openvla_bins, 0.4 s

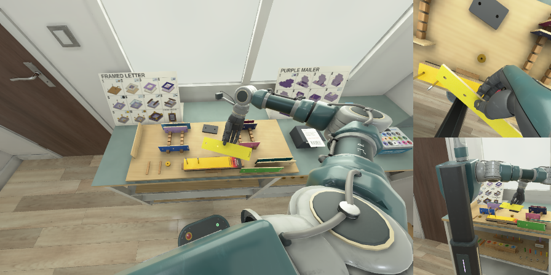R 83 23 629, -31 95 -4, 4 6 100, 0, tips 16 41 124, 21 56 125, 4 53 125, -12 50 122, -28 52 109. Base. Head -18 56. Camera 1465, 0 -56 -83

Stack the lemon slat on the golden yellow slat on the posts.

74 144 121 76 85 91 0 128 128 128 128 128 128 128 128 128 128 128 128 128 128 128 128 128 128 128 128
